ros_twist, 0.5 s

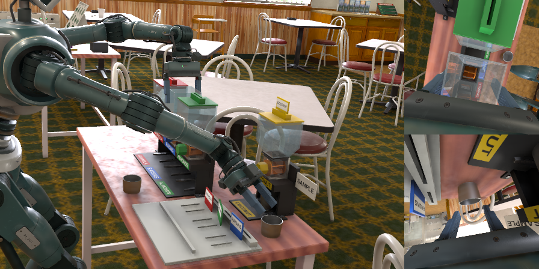R 598 -516 75, 41 -71 -57, 86 50 0, 53. L 505 -84 260, 0 -26 -96, -100 0 0, 93. Base. Camera -74 -1553 667, 39 87 -31, 92 -38 8

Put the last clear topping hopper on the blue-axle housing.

right_twist: {linear: {x: 0.012, y: -0.019, z: -0.042}, angular: {x: 0.00, y: 0.00, z: 0.00}}
right_gripper: {position: 0.079}
left_twist: {linear: {x: 0.000, y: 0.000, z: -0.016}, angular: {x: 0.00, y: 0.00, z: 0.00}}
left_gripper: {position: 0.085}
cmd_vel: {linear: {x: 0.000, y: 0.000}, angular: {z: 0.000}}
